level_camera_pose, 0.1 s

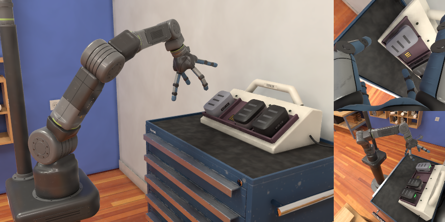R 116 266 1428, 45 86 26, 49 1 -87, 109, tips 0 -63 147, 115 0 129, 0 62 147, -114 0 129. Camera 1407, 0 25 97, 100 1 0
R529567607545586526549501413109t500500500i500500500m500500500r500500500

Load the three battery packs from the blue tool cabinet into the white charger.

R520565608535591521548501413110m500501500
